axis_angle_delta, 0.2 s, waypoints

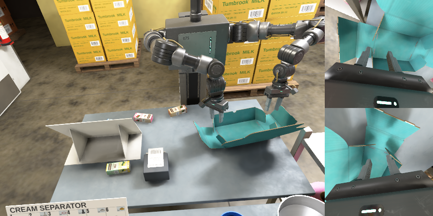R 499 63 937, 5 9 -99, -74 -67 -9, 42. L 449 361 940, 20 -12 -97, 16 -97 16, 47. Base. Camera 1298 -145 1685, -77 -7 -63, -1 100 -9

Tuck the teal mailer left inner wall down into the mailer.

right position: -0.1 -0.2 0.6; rotation: 0.06 -0.15 0.99 16.2; gripper: 4.1
left position: 0.0 -5.0 -1.0; rotation: 0.93 0.25 0.26 0.8; gripper: 5.2
base: 0.0 0.0 0.0
